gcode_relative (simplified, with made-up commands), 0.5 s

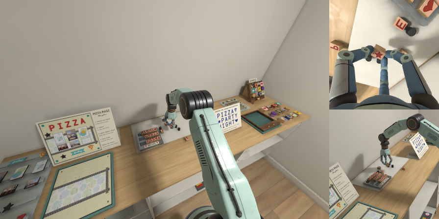R 619 -109 81, 1 0 -100, 100 -1 1, 20, tips 0 -35 146, 8 5 146, -8 5 145. Base. Camera 49 177 736, 73 -30 -62, -38 -93 0

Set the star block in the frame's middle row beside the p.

G91 G1 X0.1 Y131.6 Z0.6 A-0.1 B0.3 C-0.5 S5.2
